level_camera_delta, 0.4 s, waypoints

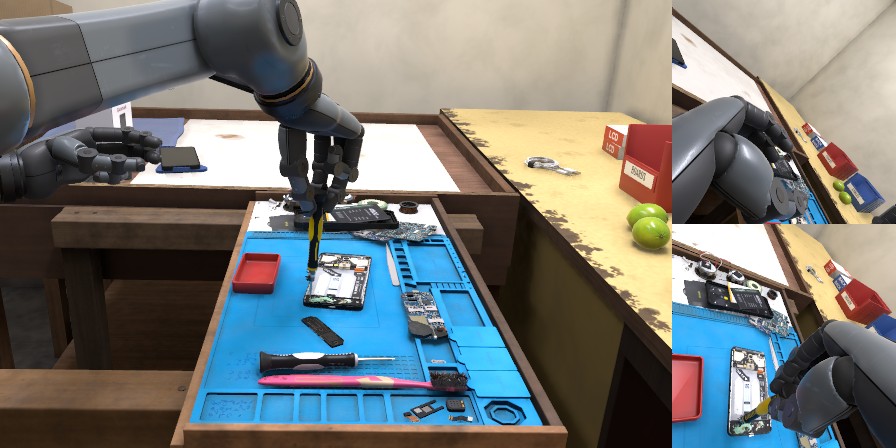R -16 223 658, 2 100 4, 59 -5 80, 4, tips 17 35 123, 24 55 124, 6 56 124, -14 43 56. L -231 202 741, 100 6 -6, -6 5 -100, 42, tips 17 -17 124, 26 -76 124, 6 -75 124, -13 -41 66. Camera 353, 1 36 93, 100 -3 0

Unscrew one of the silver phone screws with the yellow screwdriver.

R498502502501419500496t500510497i500495498m500494497r500500500 L500500501500500500501t500500500i500500500m500500500r500500500
